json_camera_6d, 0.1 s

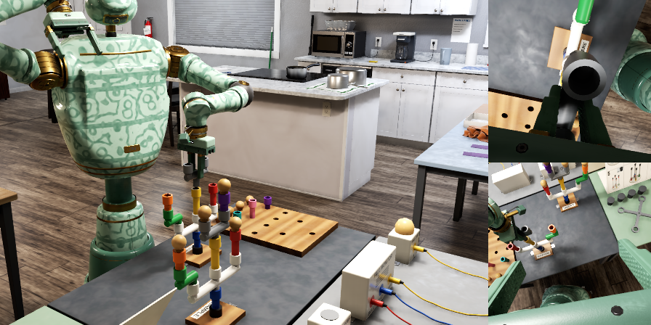R -462 -313 1472, 47 87 -15, -65 22 -72, 110. L -148 34 1622, -2 95 30, -84 -18 51, 22. Base. Camera 781, 1 -95 -30
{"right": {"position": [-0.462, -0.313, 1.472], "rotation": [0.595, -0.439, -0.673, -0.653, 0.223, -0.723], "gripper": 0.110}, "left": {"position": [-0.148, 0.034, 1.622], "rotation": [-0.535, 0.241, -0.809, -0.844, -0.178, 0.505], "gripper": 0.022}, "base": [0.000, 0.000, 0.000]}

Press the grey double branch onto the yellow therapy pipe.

{"right": {"position": [-0.462, -0.312, 1.471], "rotation": [0.595, -0.439, -0.673, -0.653, 0.223, -0.723], "gripper": 0.110}, "left": {"position": [-0.150, 0.039, 1.625], "rotation": [-0.536, 0.242, -0.809, -0.844, -0.180, 0.506], "gripper": 0.000}, "base": [0.000, 0.000, 0.000]}
